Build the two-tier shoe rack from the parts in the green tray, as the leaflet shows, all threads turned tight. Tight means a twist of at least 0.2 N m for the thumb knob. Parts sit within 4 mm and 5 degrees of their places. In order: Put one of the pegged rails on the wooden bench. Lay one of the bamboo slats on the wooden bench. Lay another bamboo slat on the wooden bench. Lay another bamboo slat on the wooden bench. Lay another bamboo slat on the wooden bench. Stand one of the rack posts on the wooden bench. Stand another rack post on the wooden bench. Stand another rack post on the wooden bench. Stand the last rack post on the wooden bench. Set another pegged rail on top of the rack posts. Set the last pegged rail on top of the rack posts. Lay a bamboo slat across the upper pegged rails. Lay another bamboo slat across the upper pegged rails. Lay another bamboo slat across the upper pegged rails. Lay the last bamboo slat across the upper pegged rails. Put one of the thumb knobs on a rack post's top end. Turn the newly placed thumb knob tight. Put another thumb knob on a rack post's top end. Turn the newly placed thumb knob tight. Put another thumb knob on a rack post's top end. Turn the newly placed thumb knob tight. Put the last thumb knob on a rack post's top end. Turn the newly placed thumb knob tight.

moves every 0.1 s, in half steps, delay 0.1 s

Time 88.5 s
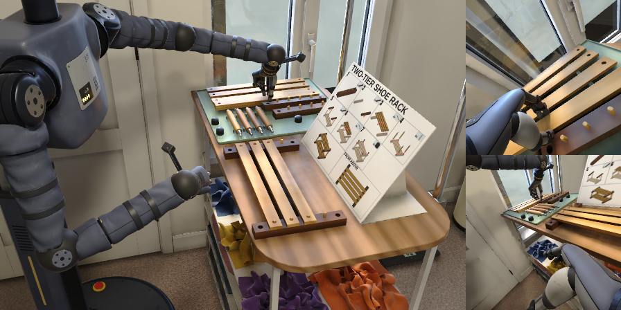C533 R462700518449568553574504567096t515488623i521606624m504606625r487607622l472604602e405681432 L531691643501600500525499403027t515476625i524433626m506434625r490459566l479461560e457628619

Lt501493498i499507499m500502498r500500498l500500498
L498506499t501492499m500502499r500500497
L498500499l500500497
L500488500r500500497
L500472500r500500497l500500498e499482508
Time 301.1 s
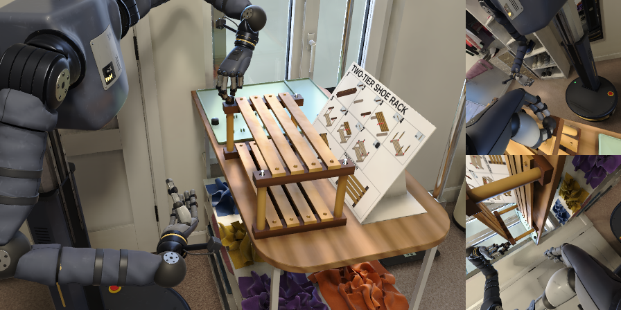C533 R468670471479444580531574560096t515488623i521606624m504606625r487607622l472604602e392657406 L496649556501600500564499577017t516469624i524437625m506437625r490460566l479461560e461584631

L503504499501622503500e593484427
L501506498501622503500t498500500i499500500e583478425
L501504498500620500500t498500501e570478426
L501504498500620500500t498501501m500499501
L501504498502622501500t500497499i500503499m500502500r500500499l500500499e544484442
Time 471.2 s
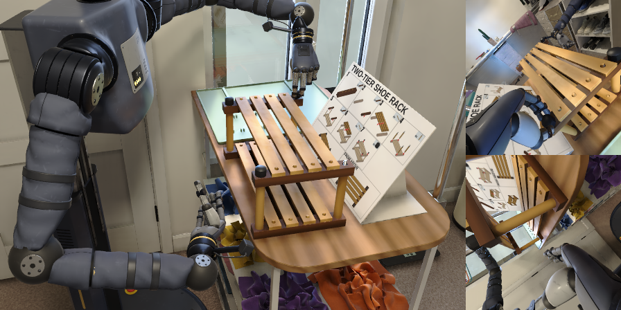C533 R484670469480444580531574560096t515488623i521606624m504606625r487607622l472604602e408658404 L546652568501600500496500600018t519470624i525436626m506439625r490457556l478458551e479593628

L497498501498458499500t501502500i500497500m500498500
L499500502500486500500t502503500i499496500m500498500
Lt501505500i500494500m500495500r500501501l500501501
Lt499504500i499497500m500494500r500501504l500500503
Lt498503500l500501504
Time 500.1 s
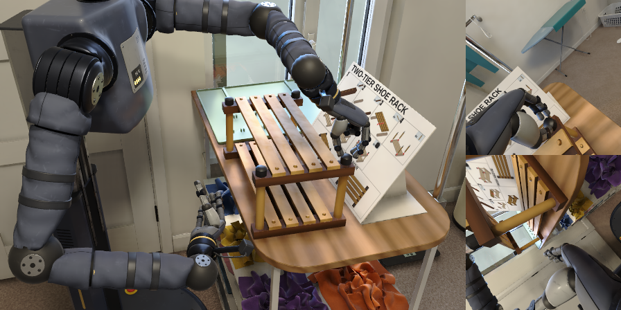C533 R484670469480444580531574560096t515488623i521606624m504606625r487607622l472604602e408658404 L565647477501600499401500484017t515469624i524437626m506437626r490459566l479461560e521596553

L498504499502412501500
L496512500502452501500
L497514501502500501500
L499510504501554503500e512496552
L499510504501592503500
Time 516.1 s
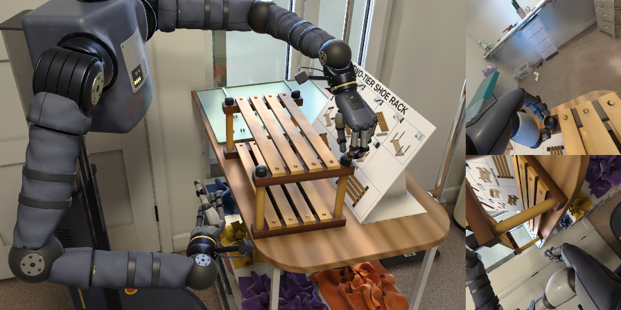C533 R484670469480444580531574560096t515488623i521606624m504606625r487607622l472604602e408658404 L565648478501600501450500587017t515469624i524437625m506437625r490459566l479461559e519596571

L500500500500408500500
L500498500500400500500
L499500497500396500500
L500500496501396498500
L501502498501394498500e500504403
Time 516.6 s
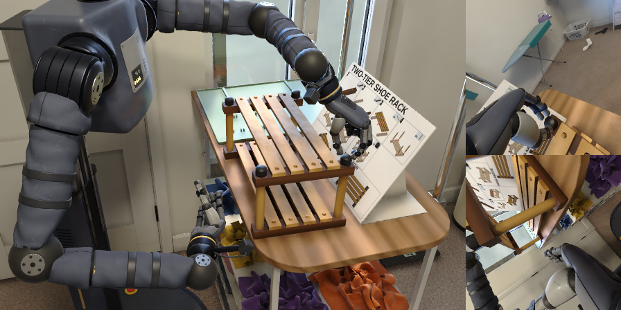C533 R484670469479444580531574560096t515488623i521606624m504606625r487607622l472604602e408658404 L565648478500600500402500519017t515469624i524437625m506437625r490459566l479461559e520598561

L500502500502394501500
L500502500502396501500e486494393
L498502499502404501500e482488394
L498506499502438501500
L496514500501484503500
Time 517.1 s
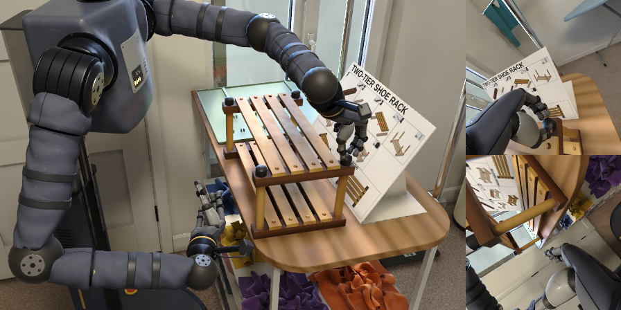C533 R484670469480444580531574560096t515488623i521606624m504606625r487607622l472604602e408658404 L566648477501600500427501432017t515469624i524437625m506437625r490459566l479461559e518597536

L499510504500540500500
L500508504500584500500e521490583
L500508504501604503500m500500501e518494602
L500508504501608503500
L499508502501610503500
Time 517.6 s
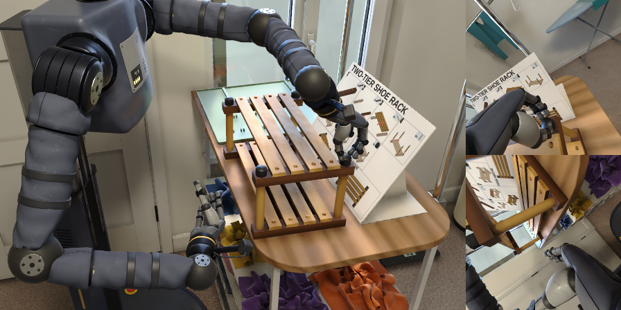C533 R483670469479444580532574560096t515488623i521606624m504606625r487607622l472604602e408658404 L565649477501600500406501465017t516469624i524437625m506437625r490459566l479461559e520597547

L499508502501610503500
L500508504499606502500t498500500e494498580
L500508504500602500500
L502508505500592500500
L503508503497584501500t497499500
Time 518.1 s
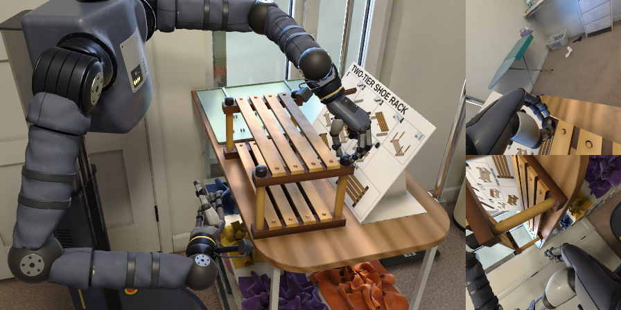C533 R483670469479444580532574560096t515488623i521606624m504606625r487607622l472604602e408658404 L565649477500600501419500558017t516470624i524437625m506437625r490459566l479461559e520596568

L505508504497580501500
L505508504500580500500t497499501
L505508504500580500500
L506508502499584502500t496499500
L506508502499590502500
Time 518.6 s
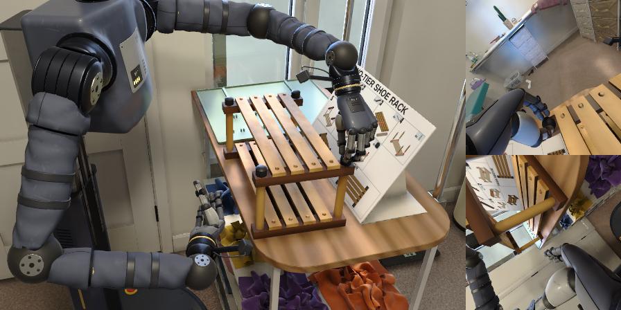C533 R483670469479444580532574560096t515488623i521606624m504606625r487607622l472604602e408658404 L565649478501600501479499598017t517469625i524437625m506437626r490459566l479461559e519601567

L506506500498588499500t495500500
L506498500498556499500t495501500
L504492501t495501500
L501492503
Lt501500499
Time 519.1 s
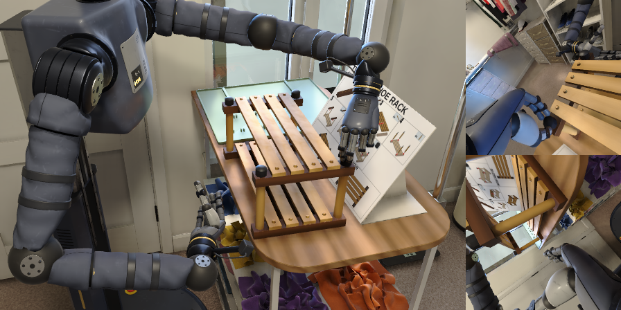C533 R484670469480444580531574560096t515488623i521606624m504606625r487607622l472604602e408658404 L566649478501600501535499594017t512469625i524437625m506437626r490459566l479461559e520602552

Lt503500499
Lt503500500
hold
hold
L500500500500476500500e500496532
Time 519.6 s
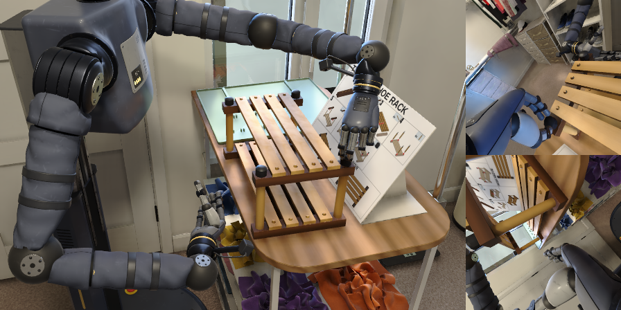C533 R484670469480444580531574560096t515488623i521606624m504606625r487607622l472604602e408658404 L566648478501600500535499594017t515469624i524437625m506437626r490459566l479461559e520601553

L499500502500436500500
L499500504500414500500
L497500501498414499500
L498498499498418499500
L499500497498420499500
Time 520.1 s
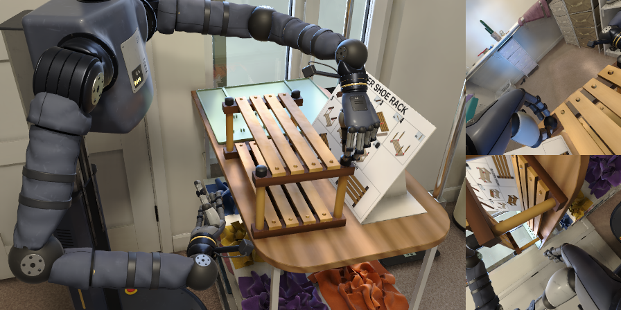C533 R484670469480444580531574560096t515488623i521606624m504606625r487607622l472604602e408658404 L566648478501600501482499598017t515469624i524437625m506437626r490459566l479461559e519600567

L499500497498422499500
L498500499498422499500
L500498500500416500500
L501500498500410500500
L501500498500404500500
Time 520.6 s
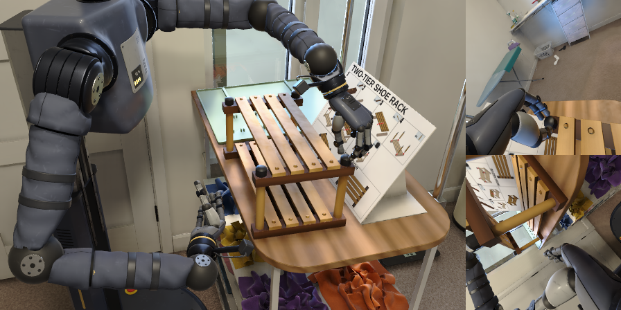C533 R484670469480444580531574560096t515488623i521606624m504606625r487607622l472604602e408658404 L565648478500600500420500561017t515469624i524437625m506437626r490459566l479461559e520594569

L499502497500400500500
L499500497500396500500e502500413
L501502498502396501500
L501500498502396501500
L496502499502400501500
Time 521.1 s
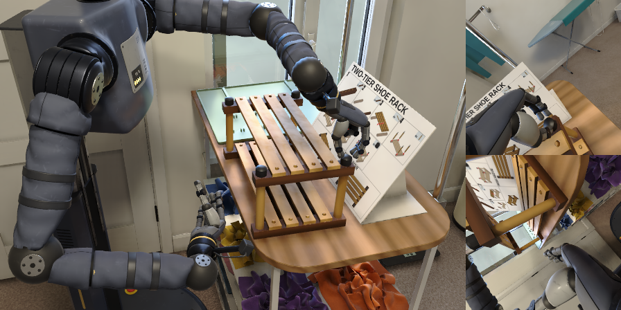C533 R484670469480444580531574560096t515488623i521606624m504606625r487607622l472604602e408658404 L566648477501600499404501473017t515469624i524437625m506437626r490459566l479461559e520595550

L496508499502434501500
L497514501502478501500
L499512504501534503500e508494535
L499510504501580503500e515492581
L500510504501604503500e513502602
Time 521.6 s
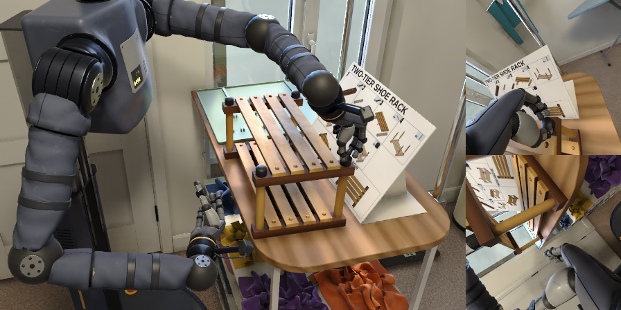C533 R483670469479444580532574560096t515488623i521606624m504606625r487607622l472604602e408658404 L565649477501600500420501440017t515469624i524437625m506437625r490459566l479461559e519597538

L500510504501608503500e506506604
L499510504501610503500e500502603
L499510504499608502500t498500500e496500593
L500508504499602502500
L501510503499596502500m501499500
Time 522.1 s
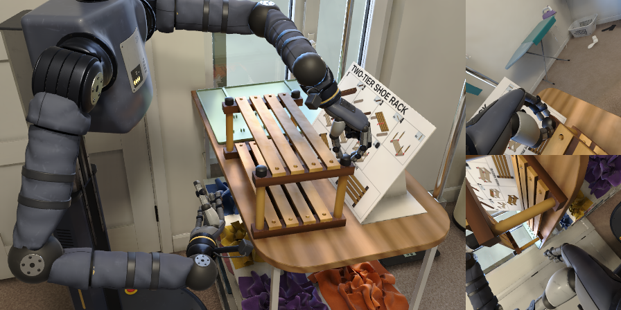C533 R483670469479444580532574560096t515488623i521606624m504606625r487607622l472604602e408658404 L565649477501600501405500532017t516469624i524437625m506438625r490459566l479461559e520596563

L503510503499590502500
L503508503500582500500
L503508503498578499500t497500500m500499501
L504508501499580502500
L506508502499580502500
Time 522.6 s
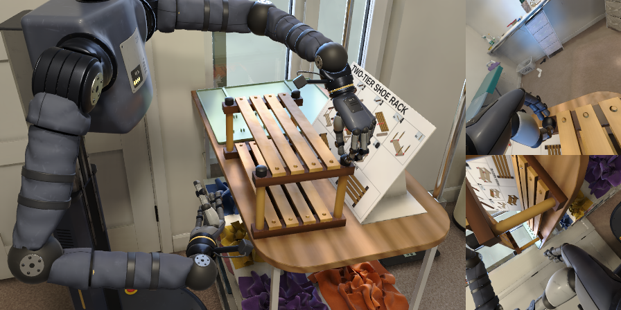C533 R483670469479444580532574560096t515488623i521606624m504606625r487607622l472604602e408658404 L565649477501600501457500590017t516469625i524437625m507437625r490459566l479461559e519599570

L506508502499582502500t496500499
L506508502500586500500m499500500
L504508500499588502500
L500500500499568502500t498499500
L500490500497534501500m500501500
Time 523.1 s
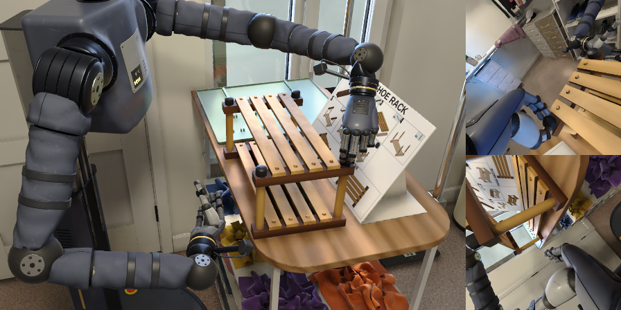C533 R484670469480444580531574560096t515488623i521606624m504606625r487607622l472604602e408658404 L566650478501600501531499595019t514470624i524436626m506436625r490459566l479461559e520602553

L499488502t499498500i499502500
Lt501499500
Lt502500500
Lt502500500
hold
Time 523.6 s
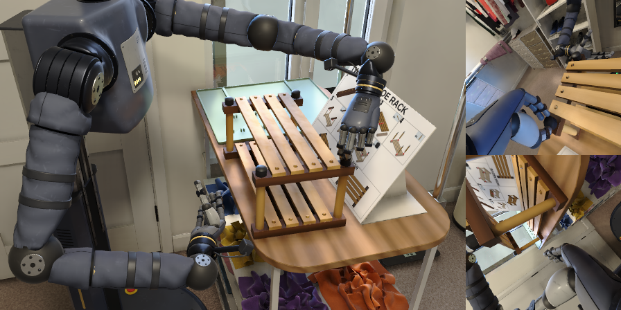C533 R484670469480444580531574560096t515488623i521606624m504606625r487607622l472604602e408658404 L565648478500600500545500590016t513469624i523438625m506437625r490459566l479461559e520601548

hold
L502500501501462498500e502502555
L499500502501424498500
L496500505500412500500
L497500503497416501500e497484574
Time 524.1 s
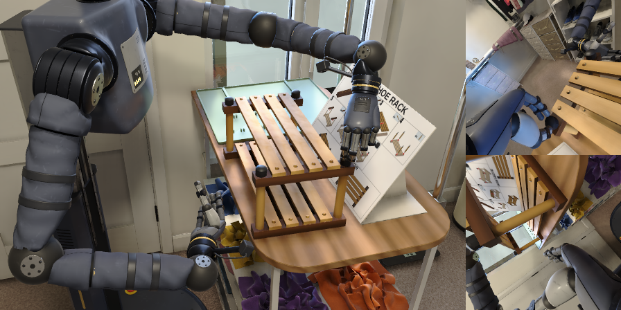C533 R484670469480444580531574560096t515488623i521606624m504606625r487607622l472604602e408658404 L566648478501600501519499598016t514469624i523438625m506437625r490459566l479461559e520601558

L499500497498420499500
L497500497498420499500
L497500497498420499500e500482517
L498500499498422499500
L500500500500418500500
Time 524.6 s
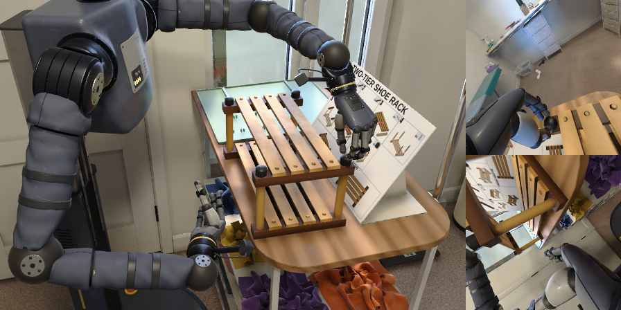C533 R484670469480444580531574560096t515488623i521606624m504606625r487607622l472604602e408658404 L565648478501600501447500585016t514469624i523438625m506437625r490459566l479461559e519596571

L500500500500412500500
L500500496500406500500
L501500496500396500500
L501502498500390500500e504498407
L500502500500386500500
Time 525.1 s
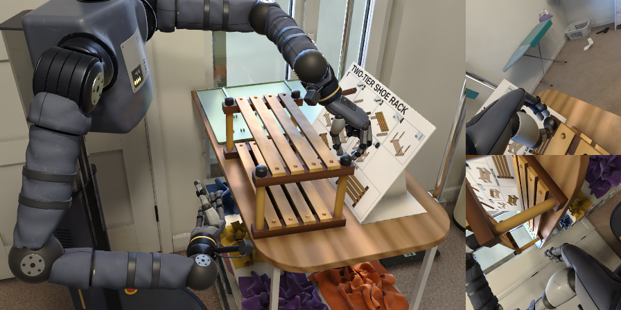C533 R484670469480444580531574560096t515488623i521606624m504606625r487607622l472604602e408658404 L565648477500600500401500517016t514469624i523438625m506437625r490459566l479461559e521595561

L500500500502386501500
L499502497502386501500
L497504497502404501500
L494512498502446501500
L497514503502500501500e500502494
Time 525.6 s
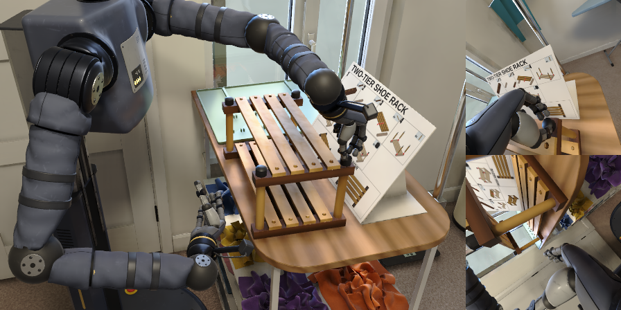C533 R484670469480444580531574560096t515488623i521606624m504606625r487607622l472604602e408658404 L566648477501600499432500426016t514469624i523438625m506437625r490459566l479461559e517598534

L499510504501556503500e515494553
L498508506501592503500e522492591
L499508504501606503500t500500501e517498610
L499508504501608503500m501499501
L499508502501610503500
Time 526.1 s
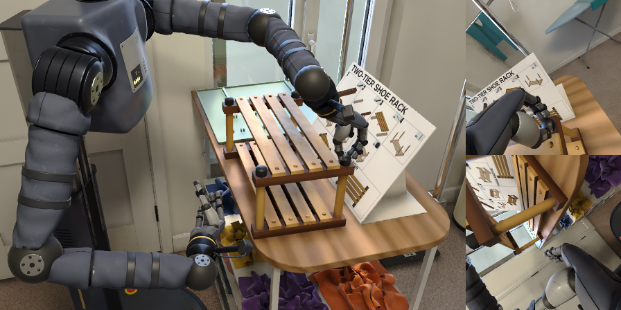C533 R483670469479444580532574560096t515488623i521606624m504606625r487607622l472604602e408658404 L565649477501600500406501467016t516469624i523438625m506438625r490459566l479461559e520597547

L500510504501608503500t498500500
L500510504499604502500e493504577
L500510504499598502500e494498560
L502510505499590502500t497501500
L505508504499582502500
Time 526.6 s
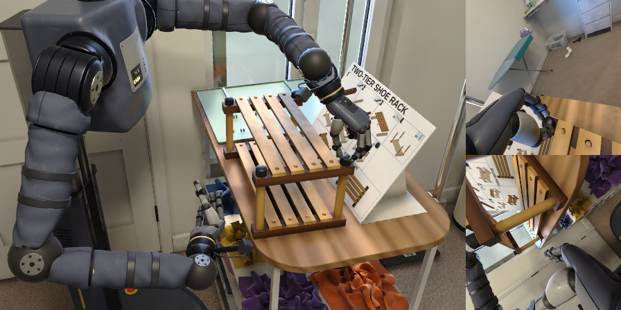C533 R483670469479444580532574560096t515488623i521606624m504606625r487607622l472604602e408658404 L565649477500600501419500558016t517469625i523438625m507437625r490459566l479461559e520596568

L505508504497578501500t496501500
L505508504498578499500
L505508504500578500500m499500500
L504508501499582502500t496500500i501500500
L502508501499590502500
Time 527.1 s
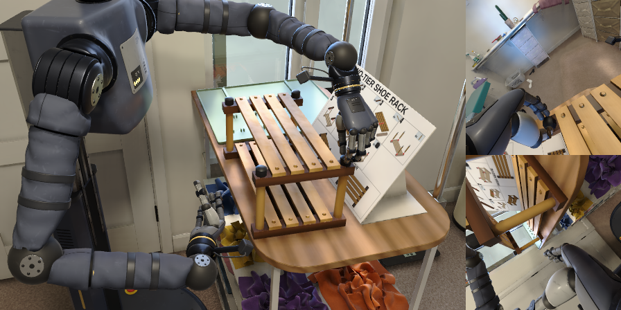C533 R483670469480444580532574560096t515488623i521606624m504606625r487607622l472604602e408659404 L565649478501600501478499597018t515470625i523436626m507437625r490459566l479461559e519601568

L500504500499584502500
L498494499497550501500t499498499i500503499
L498486499t500497499
L499488502t501497499i499504499
Lt502499500i499501500
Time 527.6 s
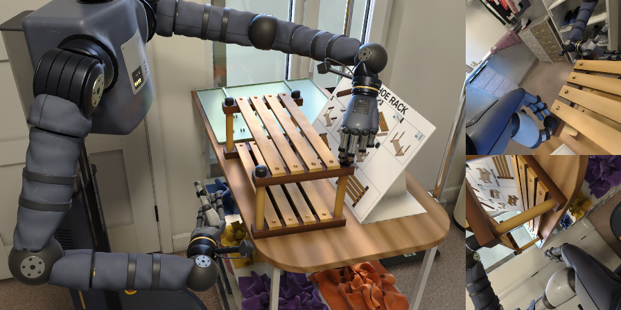C533 R484670469480444580531574560096t515488623i521606624m504606625r487607622l472604602e408659404 L566649477500600500531500595017t512470624i524437625m506437625r490459566l479461559e520602555

Lt502500500
L501500498i500499500
hold
Lt501502500i500497500m501498500e502490501
L499500502501472498500t501507500i500492500m501493500
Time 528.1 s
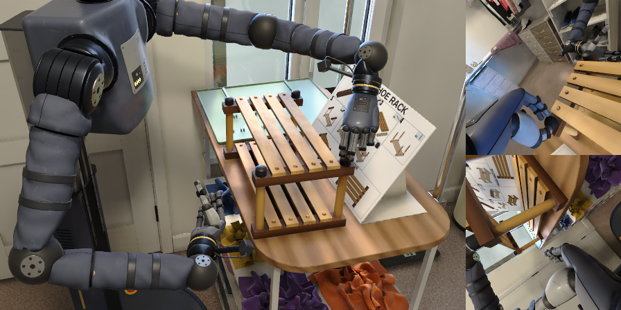C533 R484670469480444580531574560096t515488623i521606624m504606625r487607622l472604602e408659404 L566648478500600500531500595016t514469624i524438625m506437625r490459566l479461559e520602554

L501500503503434499500i500493500
L499502504500416500500
L497500501498416499500
L496500499498420499500
L497500497498424499500e497486525
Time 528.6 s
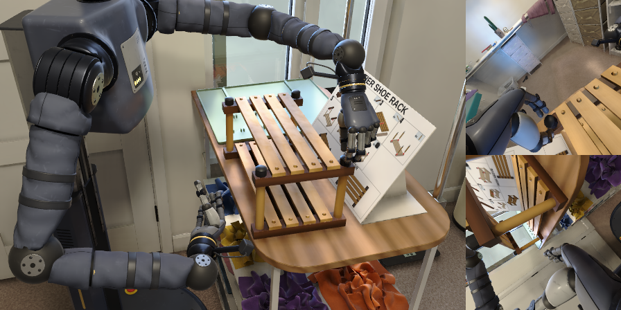C533 R484670469480444580531574560096t515488623i521606624m504606625r487607622l472604602e408658404 L566649478501600501477499597030t515476624i524430625m507430625r490459566l479461559e519599568

L499502497498424499500e496520505
L501504498497436501500e496538494
L502508501500466500500e497534492
L502512501502490501500e496526494
L500512500
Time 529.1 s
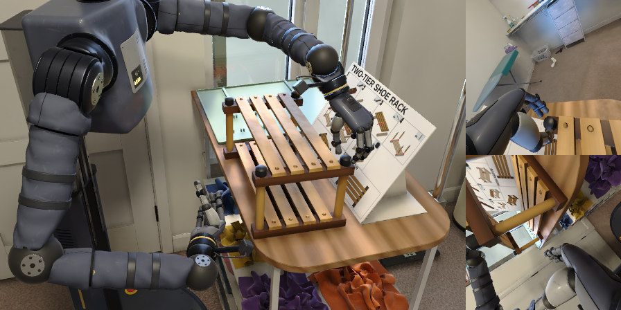C533 R484670469480444580531574560096t515488623i521606624m504606625r487607622l472604602e408658404 L565649478501600500428501570030t515476624i524430625m507430625r490459566l479461559e518603570

L500510500t500496500i500504500m500505500
hold
Lt500496500i500504500m500505500
Lt500501500i500504500m500506500
L500500500i500504500
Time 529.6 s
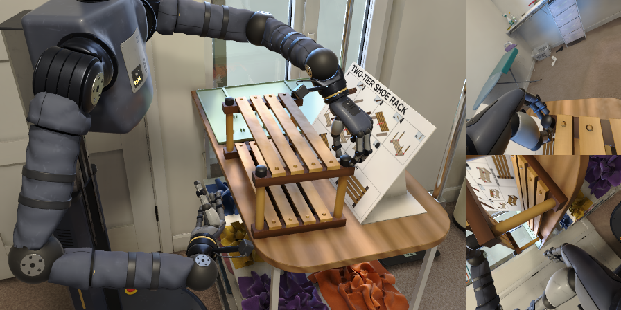C533 R484670469480444580531574560096t515488623i521606624m504606625r487607622l472604602e408658404 L565651478500600501428500570023t515473624i524434625m507435625r490459566l479461559e518605570

Lt500496499i500501500m499502499
Lt501481495i499506498m499506497r500500498l500500498
Lt503469489i498512496m499512494r500500497l501500497
L499502502500506500500t504466486i498516494m499515492
L500504500500522500500t504468487r500500497l501499497
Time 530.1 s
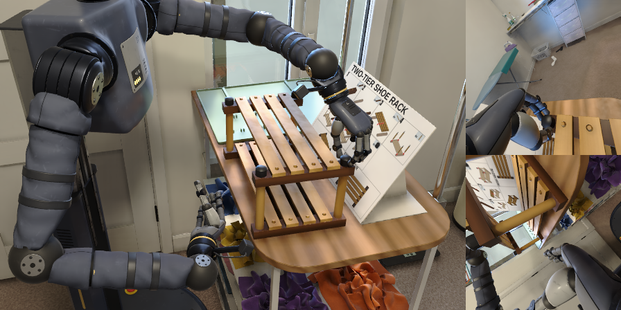C533 R484670469480444580531574560096t515488623i521606624m504606625r487607622l472604602e408658404 L565651478500600501428500570019t515471624i524436625m506438625r490459564l479461558e518605570

L500504500500534500500t503468487i497518494m500516493r500500497
L500504500500536500500l500500498
L500504500500536500500t503468486r500500497l500500498
L500504500500534500500
L500504500499532502500r499499497l500499498
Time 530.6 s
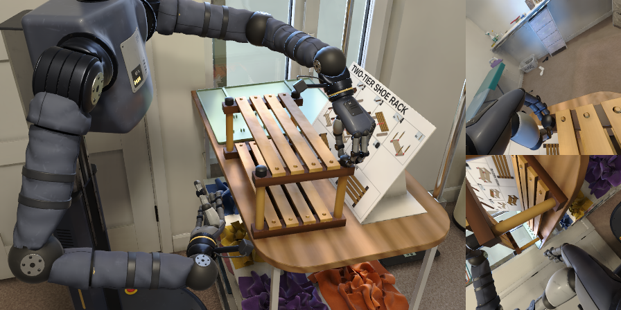C533 R484670469480444580531574560096t515488623i521606624m504606625r487607622l472604602e408658404 L565652478501600500449500586018t516470624i524436625m507438625r491460560l479460554e518606570

L500504500499532502500
L499504502500530500500
L499504502500528500500i497518493r500499499l500499499
L500504500502526501500
L500504500502526501500
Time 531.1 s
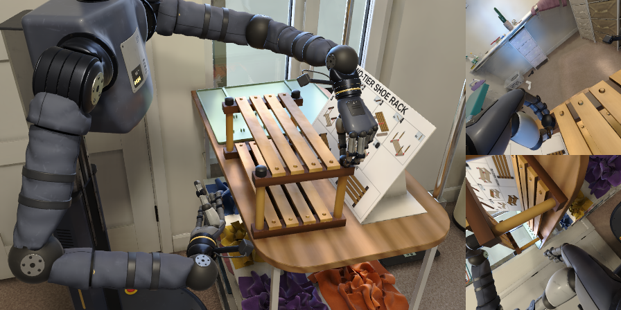C533 R484670469480444580531574560096t515488623i521606624m504606625r487607622l472604602e408658404 L565652478501600500475501597018t516470624i524436625m507438625r490459557l478459552e518607568

L499504502500524500500r500499499l500500499
L499504502500522500500
L499504502502520501500
L499504502502520501500
L499504502500516500500e504492489
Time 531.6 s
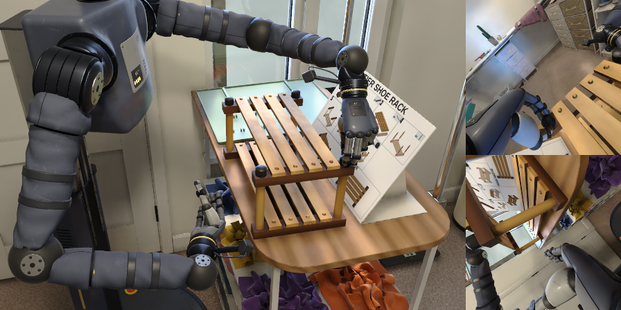C533 R484670469480444580531574560096t515488623i521606624m504606625r487607622l472604602e408658404 L565652478501600500496500600018t516470624i524436625m507438625r490457556l478458551e518608564

hold
hold
hold
L499502502502484501500t501481494i498510497m499509496
L499500502501472503500t500498500i500501500m500501500
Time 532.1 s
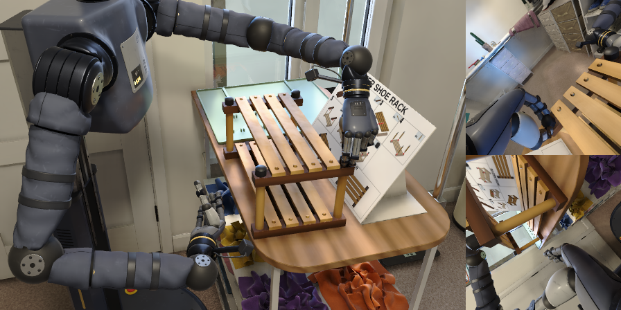C533 R484670469480444580531574560096t515488623i521606624m504606625r487607622l472604602e408658404 L565652478501600500504500600018t516470624i524436625m507438625r490457556l478458551e519607562

L499500502500478500500t500501500i500499500m500499500
Lt501502500i500497500m500498500
Lt501503500i500496500m500497500
Lt501505500i500495500m500494500r500501502l500501501
Lt500504500m500493500r500501504l500501504
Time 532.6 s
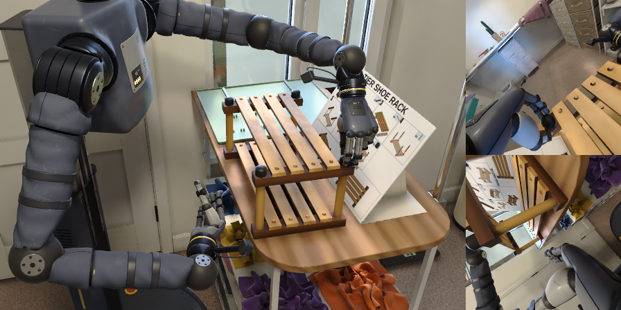C533 R484670469480444580531574560096t515488623i521606624m504606625r487607622l472604602e408658404 L565651478501600500490500599024t515473624i524432626m507435626r490457556l478458551e518607566

Li500499500m499496500l501502506
Lr500501506
L500500500500494500500t500500501m499501500l500500502
L500500500500466500500r500501505l500500502
L500498500500436500500t500499500r500500502
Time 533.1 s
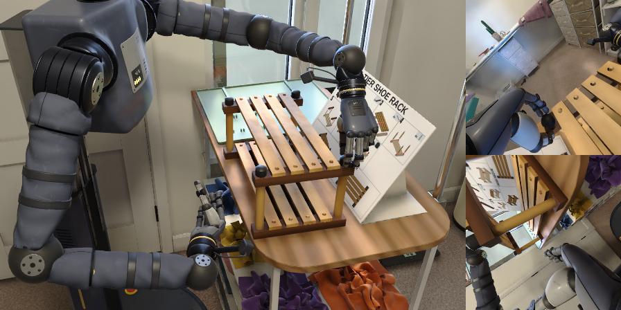C533 R484670469480444580531574560096t515488623i521606624m504606625r487607622l472604602e408658404 L565652478501600500488500599032t515477624i524430626m506429626r490459563l478461557e518607566

L497498501500420500500r500500502l501501502e494514521
L498498499500414500500t499498500i500502500m500501500l501500502e491536501
L501500498498432499500t499495500i500506500m500506500
L501498496498468499500
Lt500494500i500506500m500506500
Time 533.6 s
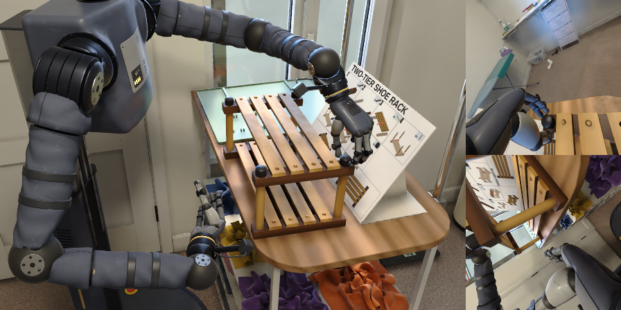C533 R484670469479444580531574560096t515488623i521606624m504606625r487607622l472604602e408658404 L565651478501600500430501572027t515474625i524432626m506432626r490460566l479461559e517610569

Lt501500500i500506500m500506500
Li499501500m500506500
Lm500506499
Lt501489498i499507498m500503498
Lt502477493i498513496m500508496r500500497l500500498
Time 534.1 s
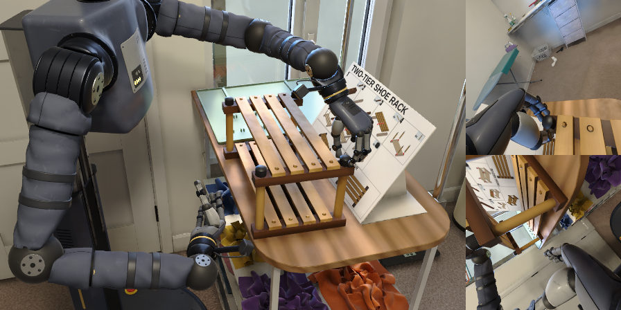C533 R484670469480444580531574560096t515488623i521606624m504606625r487607622l472604602e408658404 L565651478501600500428501570022t515475625i524436626m506440626r490460566l479461560e517610569

Lt503471490i498515495m500511494
Li498515495r500500497l501500497
L500502500500510500500t503474491r500500497
L498504499500524500500r500500497l501499498
L497504501500534500500r500500497l500500498
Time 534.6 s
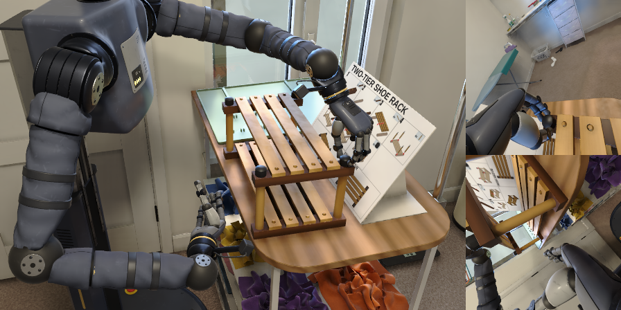C533 R484670469480444580531574560096t515488623i521606624m504606625r487607622l472604602e408658404 L565651478501600500430501572017t515471624i525437626m507440625r490460562l479461557e517610569

L499504502500536500500t503473490i497516495m499511495r500500497l500500498
L499504502502536501500t503469488i496518494m499513494l500500498
L498504499502536501500t503467486i496520492m498514493r500499497l500499498
L498504499500534500500t503466485i496521491m498515492l500499498
L499502502500532500500m499515493l500499498
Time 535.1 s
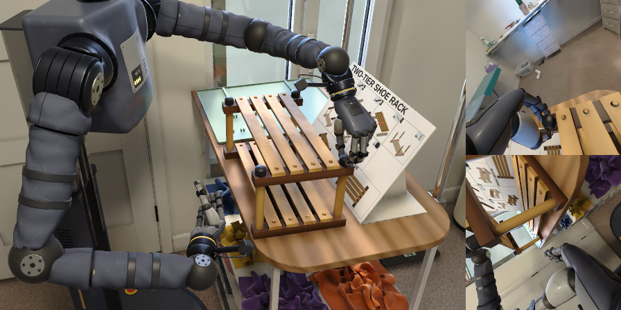C533 R484670469480444580531574560096t515488623i521606624m504606625r487607622l472604602e408658404 L565652478501600500456500590017t516471624i524437626m506441625r491460558l479460553e517610569

L499502502500530500500i496521492m501513494r499499499
L500502500499528502500
L498502499499526502500
L496502500500526500500t500467486i495523492r500498499l500499499
L496502500500524500500
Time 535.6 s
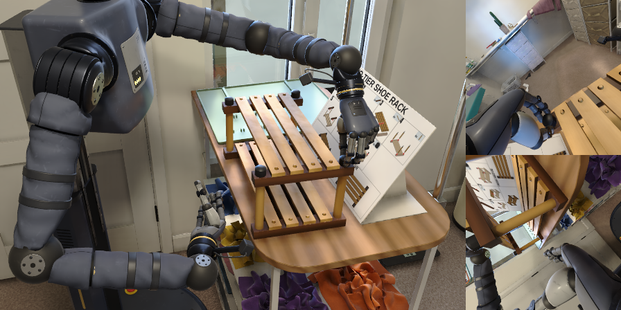C533 R484670469480444580531574560096t515488623i521606624m504606625r487607622l472604602e408658404 L566652478500600500481500598016t518470624i526436626m506442624r490458557l478459551e517611566

L496502500502522501500
L497502501502522501500
L496502499500520500500
L496502499500514500500
Lt498466485i495523490m499512494
